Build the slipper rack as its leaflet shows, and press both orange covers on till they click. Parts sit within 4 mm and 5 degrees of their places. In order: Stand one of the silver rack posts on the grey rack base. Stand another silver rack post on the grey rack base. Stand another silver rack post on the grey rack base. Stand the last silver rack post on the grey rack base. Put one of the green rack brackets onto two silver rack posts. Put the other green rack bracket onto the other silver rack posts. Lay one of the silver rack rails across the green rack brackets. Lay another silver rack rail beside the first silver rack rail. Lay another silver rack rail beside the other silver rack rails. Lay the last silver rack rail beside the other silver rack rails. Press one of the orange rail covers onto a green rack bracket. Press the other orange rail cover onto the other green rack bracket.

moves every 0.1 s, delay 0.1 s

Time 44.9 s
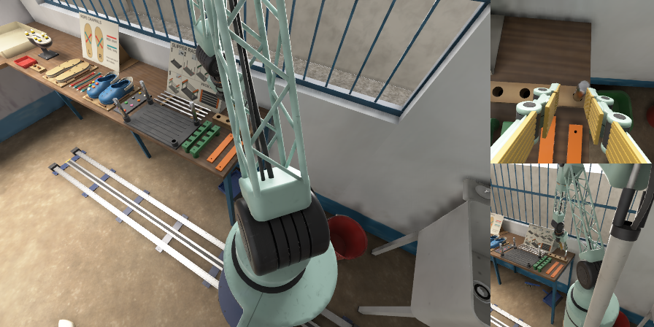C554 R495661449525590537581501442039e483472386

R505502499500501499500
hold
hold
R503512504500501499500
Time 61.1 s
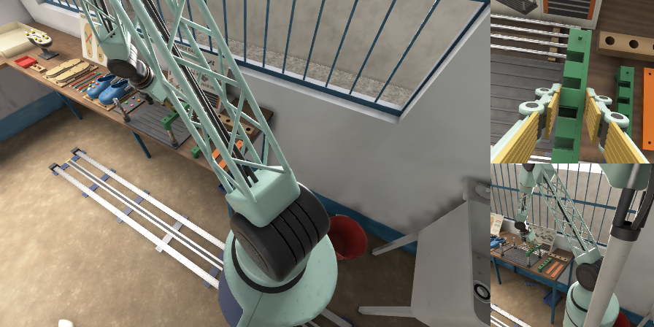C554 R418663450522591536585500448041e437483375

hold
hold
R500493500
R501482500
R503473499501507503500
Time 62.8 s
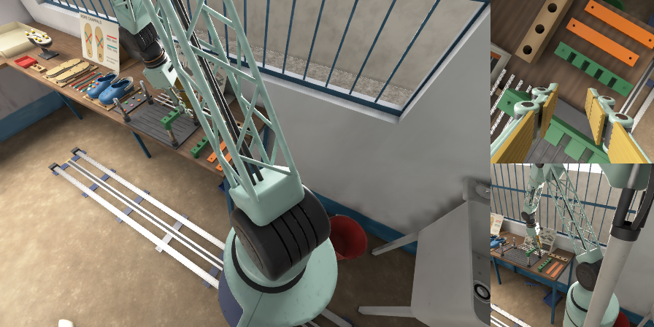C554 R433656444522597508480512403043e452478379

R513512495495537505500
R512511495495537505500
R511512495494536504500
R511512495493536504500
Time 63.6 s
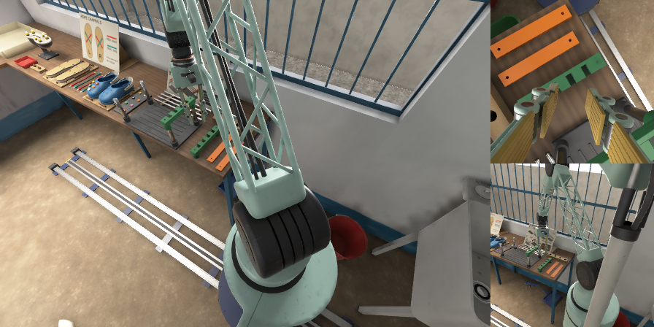C554 R443667439501597475402496480043e468488399

R510517495489536502500
R509520497488535501500
R508524497487535501500
R506524497489528501500
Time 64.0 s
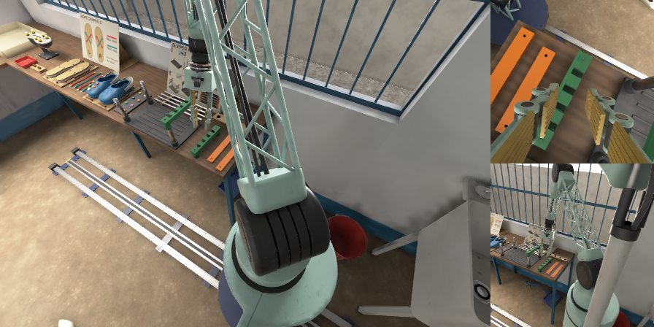C554 R447675437484592464406497533043e478498410

R505522498493517501500
R502514499497507501500
R500507499
hold
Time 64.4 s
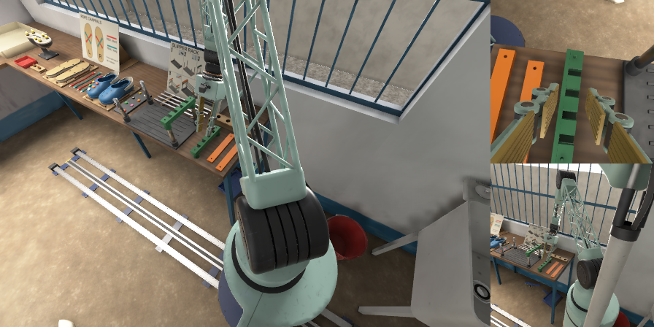C554 R448683436475588460416500554043e482504416

hold
R501502500
R501512500
R500524500500500499500
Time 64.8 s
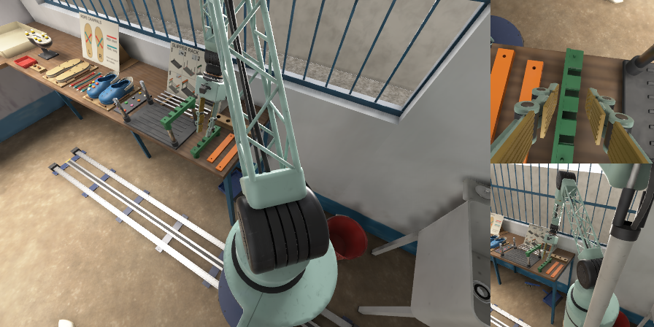C554 R448684437475588461416500554043e482505417

R500529500
R500526500
R500521500
R500515501
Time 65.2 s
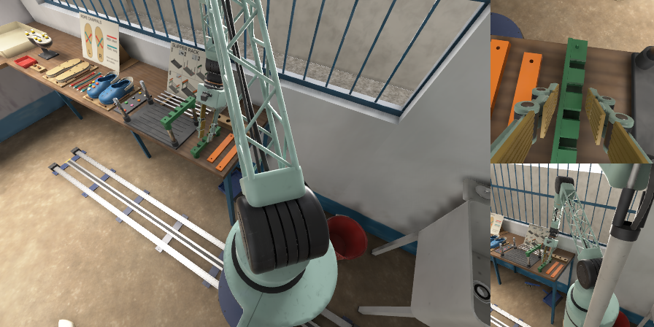C554 R448694436475588460415501553043e481512421

R500508501
hold
hold
hold
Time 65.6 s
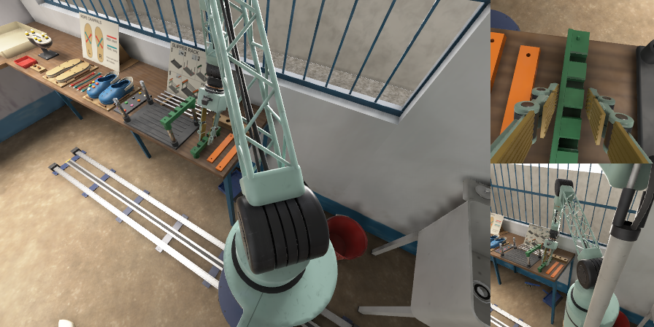C554 R448698437475588460416501554043e480515423

R500499499501500500460
R500500500500500500460
R500500500500500500460
hold
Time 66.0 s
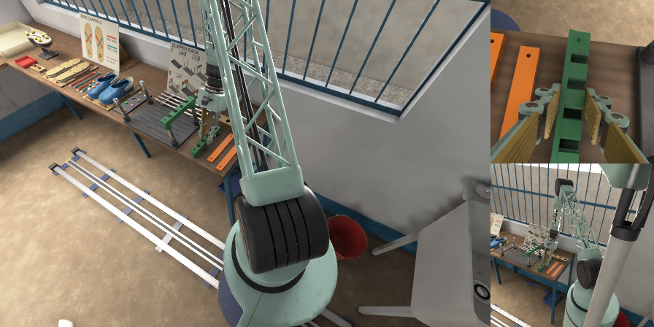C554 R448698437475589461416500554033e480515423

hold
hold
R500493500
R500481500501499500500
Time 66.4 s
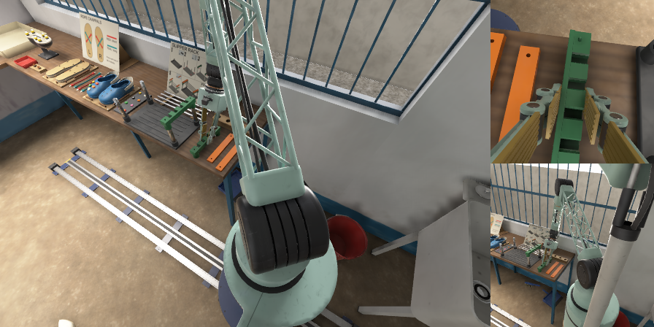C554 R448697436475588461416500554033e480514422

R499464500504494502500
R498450500506486503500
R497442501508480503500
R495440503509475503500
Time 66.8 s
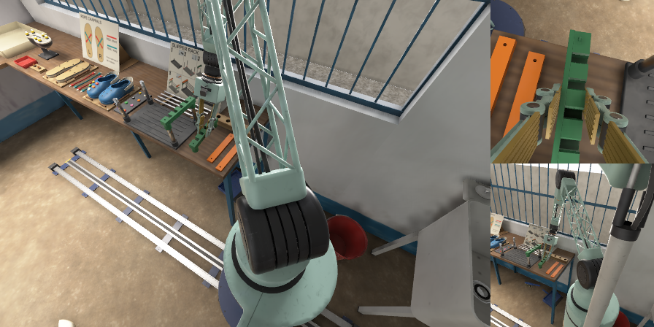C554 R448678437478591466408492538033e481497411

R492441504509472504500
R489442506510469504500
R484445509510466503500
R479447511511465502500
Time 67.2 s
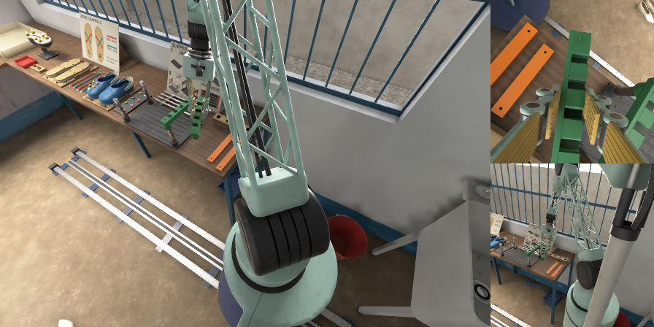C554 R444656439485595472401484499033e479483397

R473455515511464501500
R468462518510463500500
R462473521509463499500
R458485523508463499500
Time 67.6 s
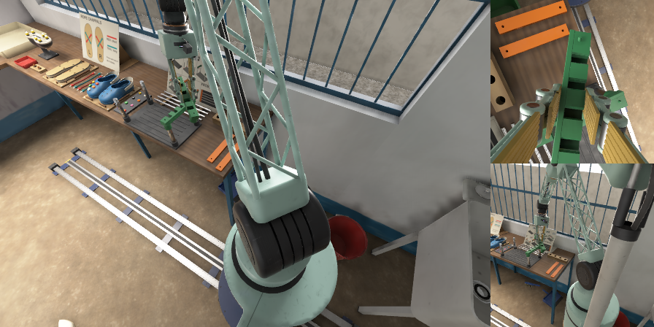C554 R433637446496598482417487446033e472473383

R455495525507463498500
R453504526506463497500
R453508526506463496500
R453511526506463495500
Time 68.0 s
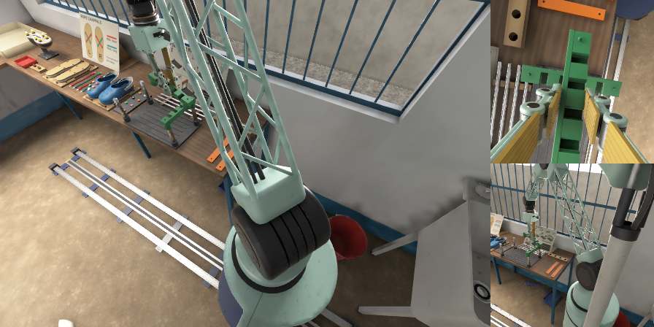C554 R414636456508599490457495410033e457478383

R451510527506463495500
R449511528506462494500
R449511528506463493500
R448512528507465493500
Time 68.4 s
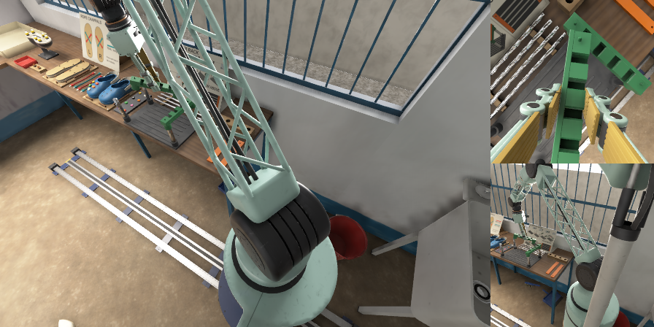C554 R391640469520598504518501402033e435494386

R447512529507466493500
R447511529506467492500
R447511530507470492500
R447512530507473493500
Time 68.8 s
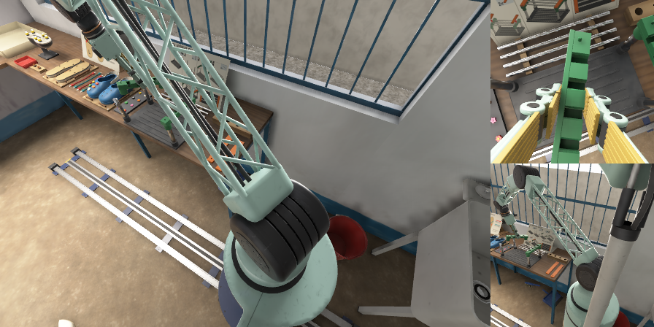C554 R372643480526595518557500418033e422506387

R447514529508476494500
R448515529508478494500
R453517526508482496500
R462518521507488498500
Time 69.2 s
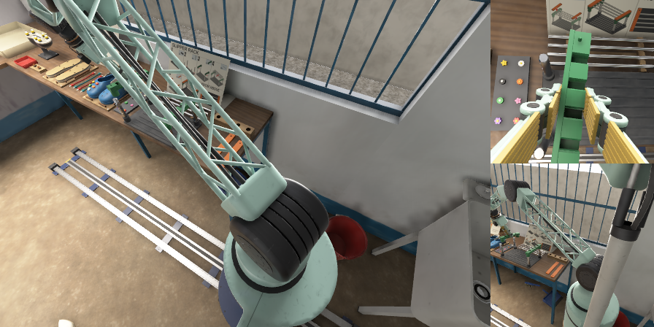C554 R348649493527590534582497443033e405530388

R476516514506493500500
R489510507
R497505503502498502500
hold
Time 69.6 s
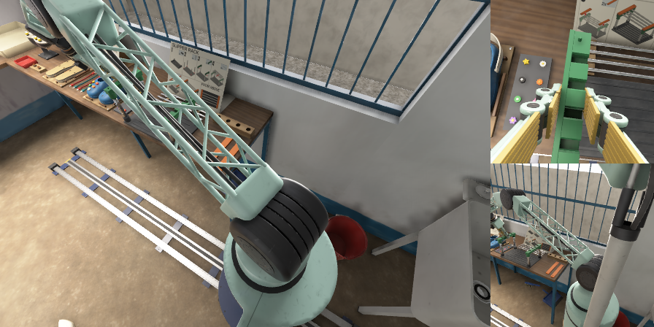C554 R341654497526588540585499447033e401538388

hold
hold
hold
hold
R501505500
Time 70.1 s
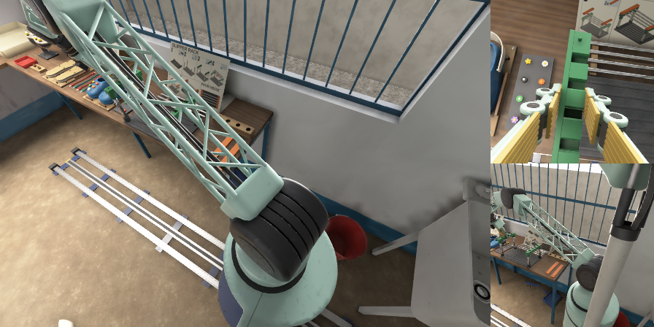C554 R341654497524588540585500448033e401536388

R501510500
R500513500
R500512500
R500511500
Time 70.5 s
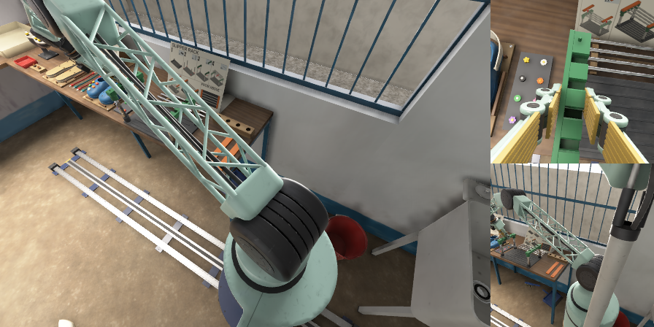C554 R342658497525588540585500448033e401539389

R500511500
R500511500
R500509500
R500506500
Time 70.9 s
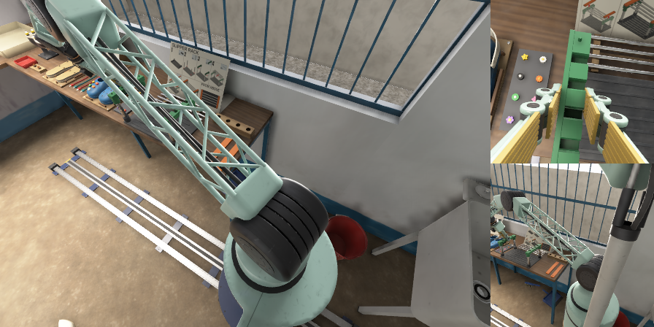C554 R342662497525588540585500448033e400540390

hold
hold
hold
R500500500
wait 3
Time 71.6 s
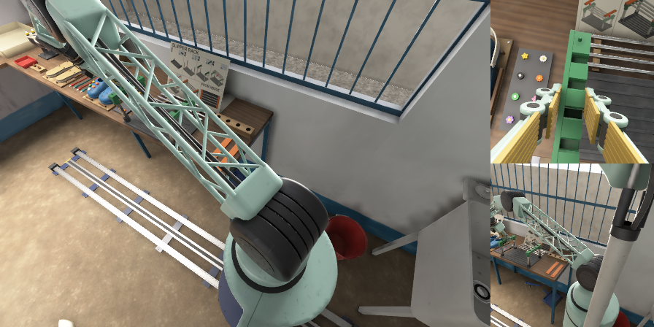C554 R341663497525588540585500448033e400541390

R500500500500500500510
hold
hold
hold
R500496500
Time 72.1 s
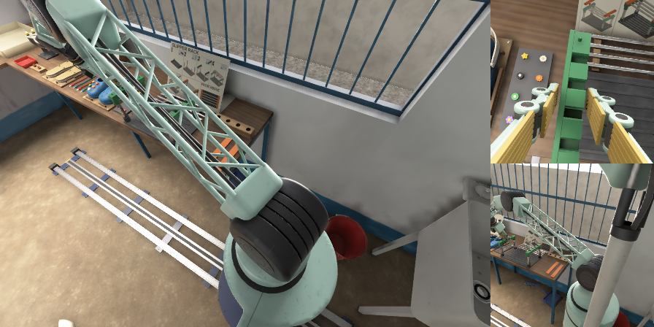C554 R341663497525588540585500448043e400541389

R500487500
R501473500501497499500
R502460501506490498500
R504454501510484496500
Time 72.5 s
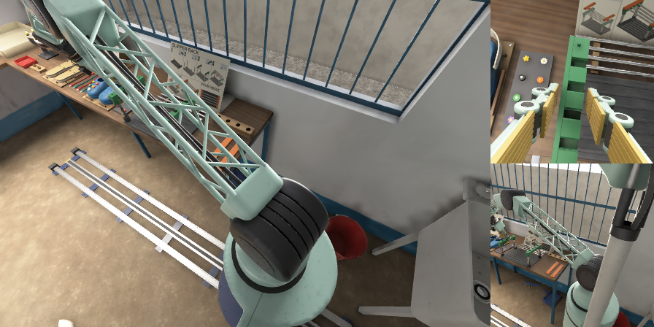C554 R342655497524587543587500451043e402532386

R507463500510483496500
R509479501507485496500
R512493502504488496500
R514500503503489496500
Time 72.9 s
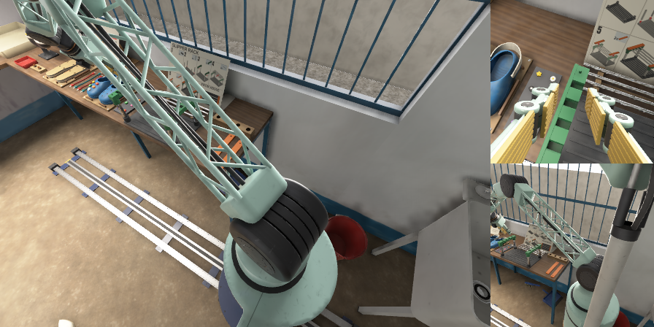C554 R344643498517580557596500471043e407517381

R520509504504483495500
R526516506504477494500
R527519505503475495500
R524518504501476496500
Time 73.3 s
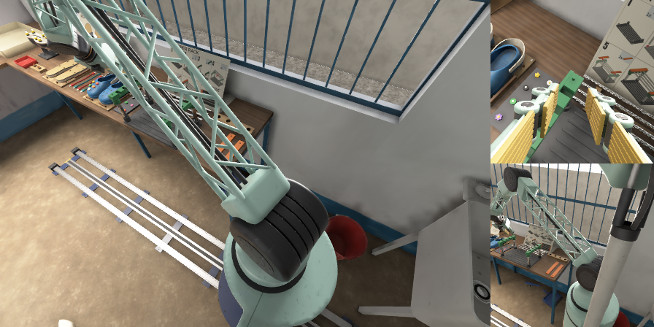C554 R354647500506575566600493500043e416507381

R524520503498475497500
R526520504495474499500
R531524505492471499500
R535527505490468499500
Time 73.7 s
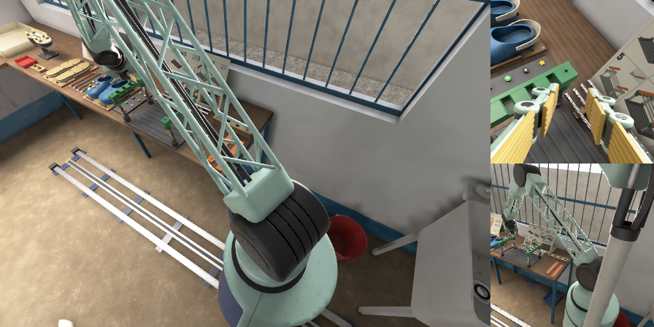C554 R363654501488576564594489532043e425503386

R538529506488468499500
R539529506488470500500
R537528506489474500500
R536528506490478499500
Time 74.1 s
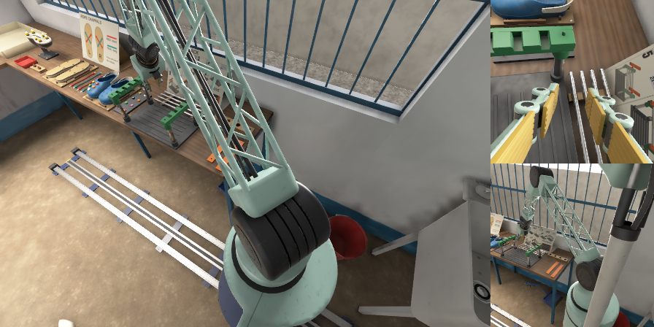C554 R379667503464585540567494574043e448506405

R531523506493485499500
R523517506495492499500
R513509504
hold
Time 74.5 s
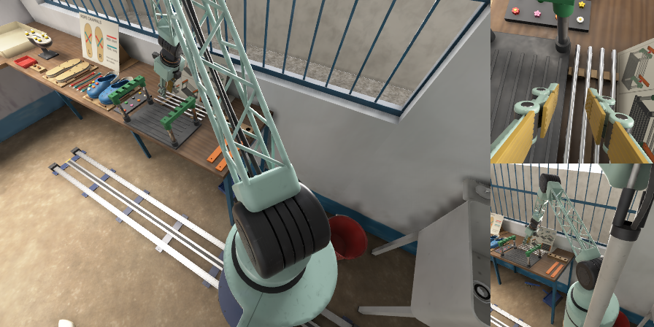C554 R391676505460588525552500585043e456512413

R501501501
hold
hold
hold
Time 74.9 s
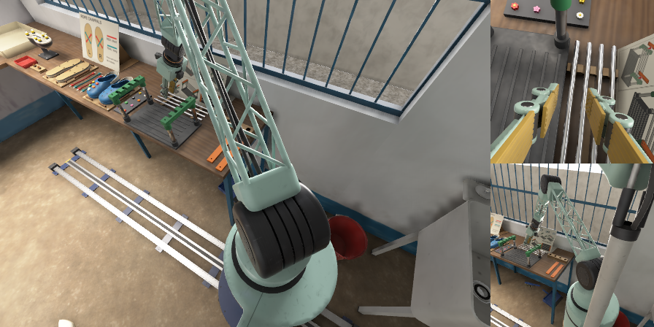C554 R392677505460588525552500585043e456513413

R502507499500500500475
R504516498
R506525497
R507529496
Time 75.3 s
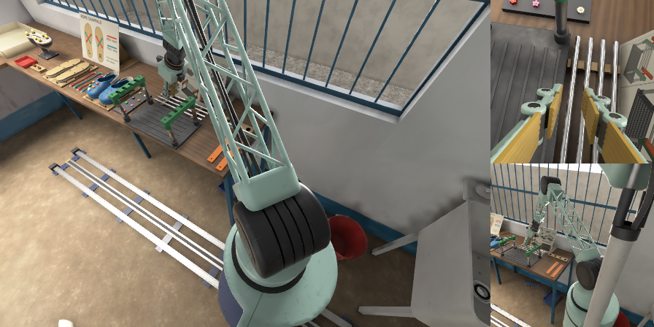C554 R393683504460588524552500585018e456516416

R508530495
R507530496
R506524497
R505519497
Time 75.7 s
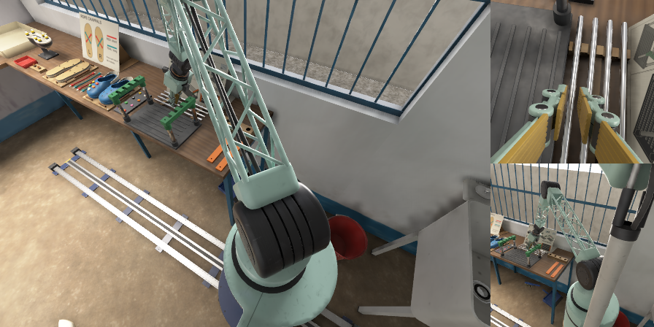C554 R396695503460588524552500585018e456523420

R504513497
R502509498
R501505499
hold
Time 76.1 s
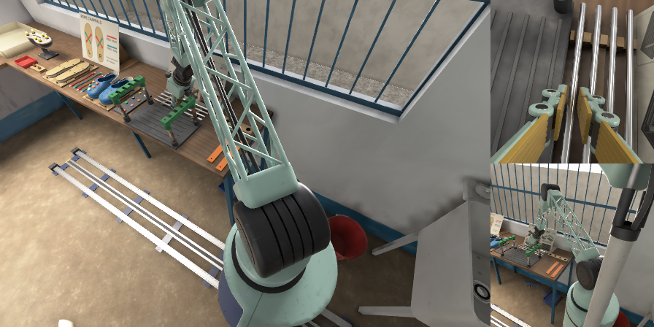C554 R397699502460588525552500585018e456526421

hold
hold
R500500499500499500482
hold
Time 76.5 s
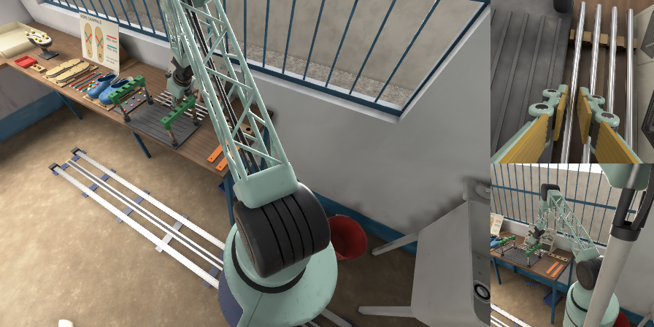C554 R397699502460588525552500585016e456526421

R500500500500500500500
hold
R500494500
R500483500
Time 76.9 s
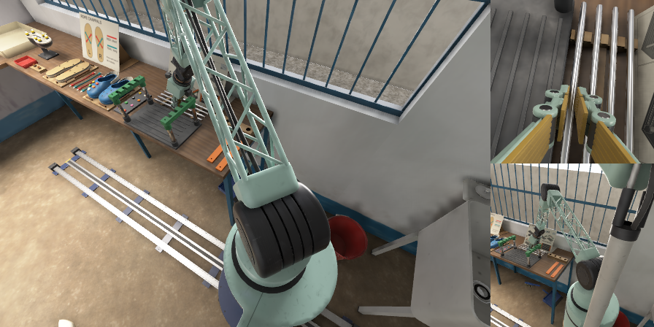C554 R397699502460588525552500585010e456526421

R500468500
R500455500
R500448499
R500446499
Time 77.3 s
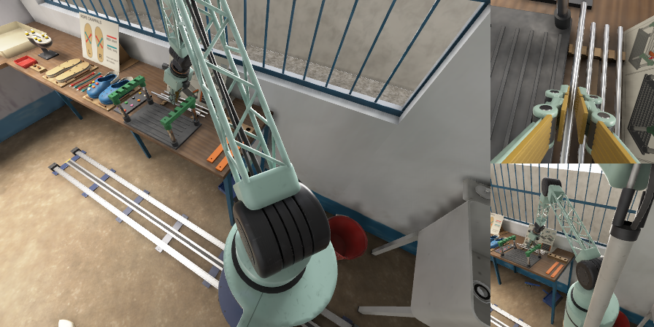C554 R397681502460588525552499585010e459513415

R500447499
R500447500
R499446498
R497447495
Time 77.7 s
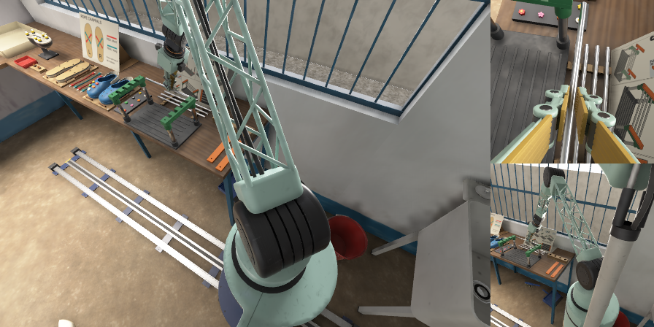C554 R397659501460588525552499585010e462498405

R493453488
R488463481
R482477472
R478490464
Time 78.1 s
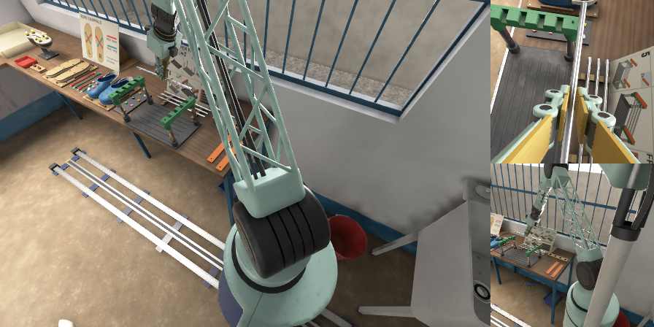C554 R392643494460588525552499585010e462487395

R475501459
R474509457
R474513456
R474515456
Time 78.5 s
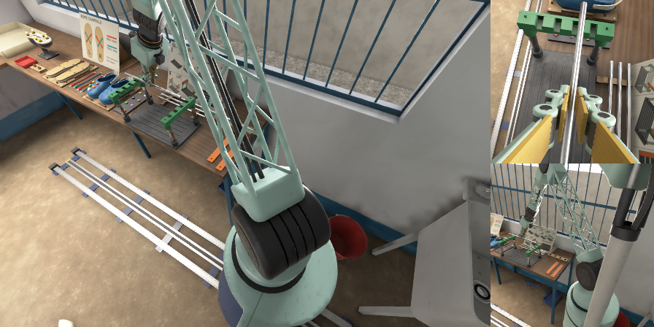C554 R383645478460588526552499585010e457483388

R477515461
R482517469
R488515479
R494510490
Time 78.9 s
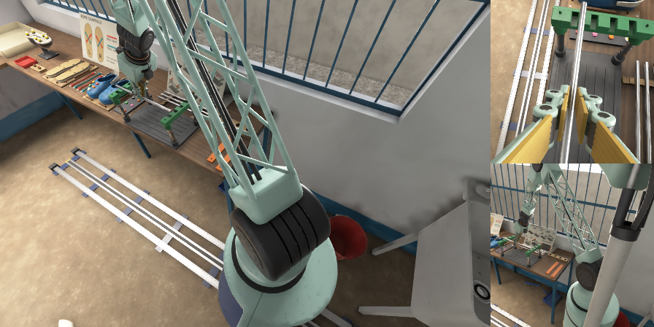C554 R373652462460588526552499585010e447483382

R499504497
hold
hold
hold
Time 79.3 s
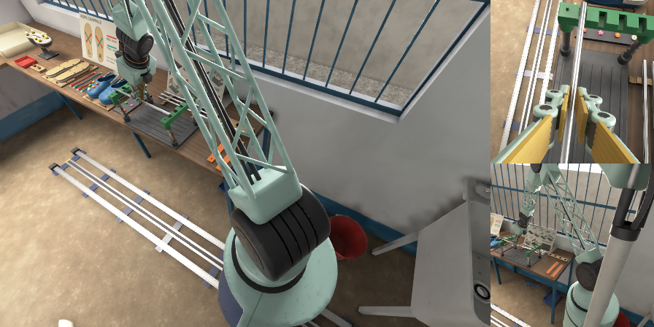C554 R373653462460588525552500585010e446484383

R501506500
R501511500
R500512501
R500508501
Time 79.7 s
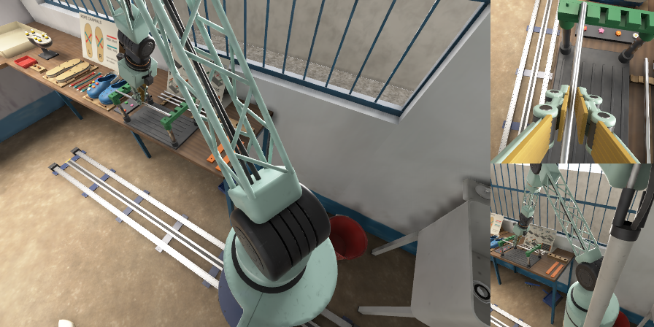C554 R373656462460588525552500585010e446485384

R500506500
R500505500
R500503500
hold
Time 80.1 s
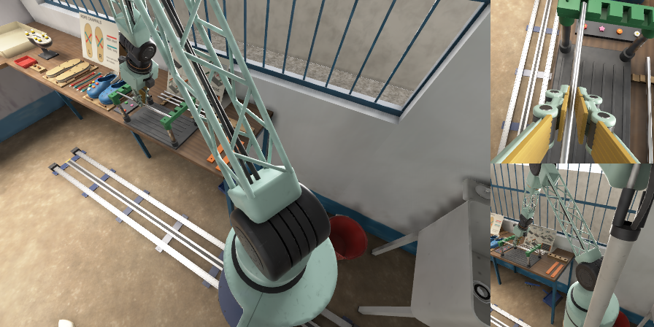C554 R373659462460588525552500585010e445487385

hold
R500500500
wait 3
R500500500500500500510
R500500500500500500507
hold
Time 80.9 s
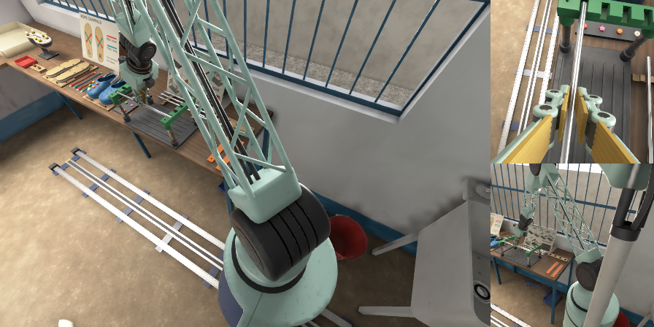C554 R373659462460588525552500586011e445487385

hold
hold
R500494500
R500486501
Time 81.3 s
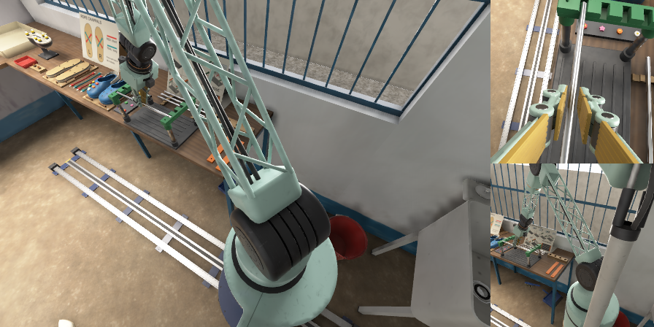C554 R373659462460588525552500585018e445487385

R502482504
R504485508
R507493515
R511499524
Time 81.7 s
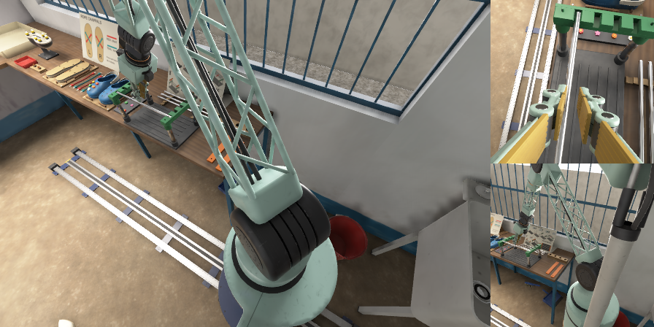C554 R375652465460588525552500585018e448484384

R516509535500500501500
R519519542501500502500
R520525546
R520527545501501502500
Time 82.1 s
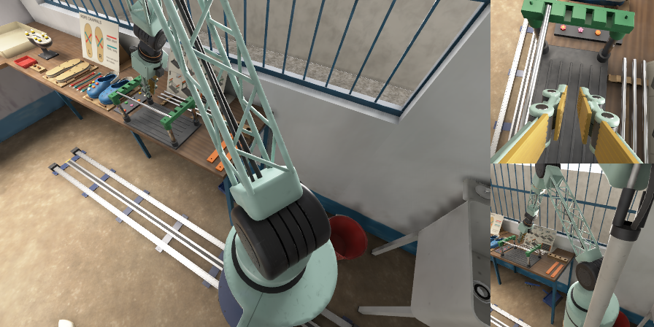C554 R382659481459588524552500586018e453492396

R520528545502501502500
R519530544
R518530543503501502500
R519529543
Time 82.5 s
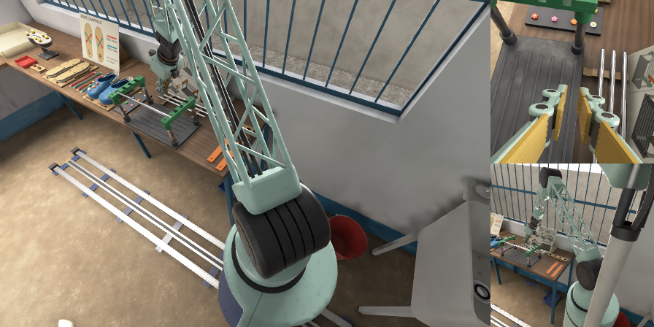C554 R390670498458587525552501586018e456503407

R515523535502500502500
R510516526
R505508514502501501500
hold
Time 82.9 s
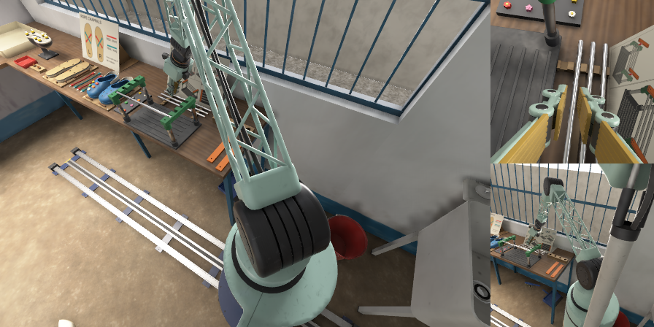C554 R396679511456586525551501586018e461516417

hold
hold
R502510499
R505521498
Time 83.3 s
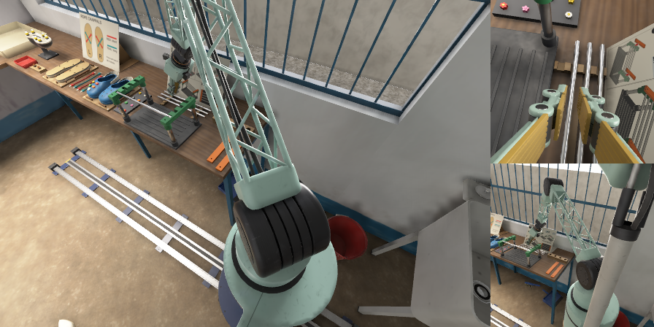C554 R397680511456586527552500585018e461517418

R507532497501500500500
R508534496
R508530495
R507525496
